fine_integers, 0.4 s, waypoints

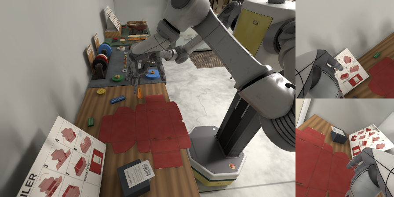R 681 -40 173, 2 10 -99, 26 96 11, 74, tips 9 -10 133, 17 112 134, 7 47 81, -11 43 72. L 632 300 456, 0 0 -100, -100 0 0, 73, tips 9 10 133, 17 -111 135, 7 -47 81, -11 -44 71. Base. Camera 636 709 715, -2 -76 -65, -100 5 -2
68083,-3951,17261,4056,31010,1655,7357,874,-1013,13301,1662,11229,13387,661,4699,8058,-1077,4338,7154,63215,30002,45629,22184,-22195,-14,7277,874,1013,13301,1672,-11071,13480,659,-4697,8056,-1114,-4376,7149,0,0,0

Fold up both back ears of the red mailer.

68087,-3950,17270,4055,31009,1654,7370,877,-993,13308,1661,11230,13385,623,4663,8103,-1113,4336,7180,65422,30382,37912,16518,-26061,-1525,7293,876,1000,13306,1658,-11251,13478,619,-4660,8099,-1112,-4378,7141,3,-3,-1
